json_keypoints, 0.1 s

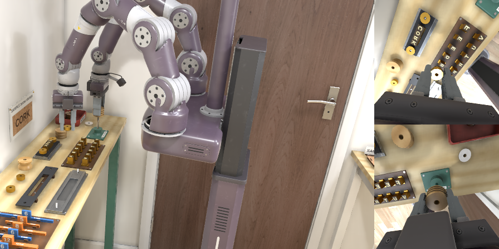R 399 -167 928, 1 0 -100, 14 -99 0, 42. L 420 58 944, 0 0 -100, -89 -46 0, 25. Base. Camera -162 1267 1529, 13 -92 -38, -97 -19 12
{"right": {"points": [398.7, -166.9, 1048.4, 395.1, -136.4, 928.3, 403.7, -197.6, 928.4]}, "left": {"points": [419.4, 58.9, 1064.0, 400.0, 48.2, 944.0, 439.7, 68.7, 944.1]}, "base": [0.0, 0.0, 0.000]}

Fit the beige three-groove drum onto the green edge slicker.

{"right": {"points": [398.0, -168.3, 1042.5, 396.0, -141.1, 922.6, 403.0, -194.5, 922.4]}, "left": {"points": [419.5, 59.0, 1064.1, 410.9, 53.9, 944.1, 429.0, 63.2, 944.1]}, "base": [0.3, -0.2, 0.000]}
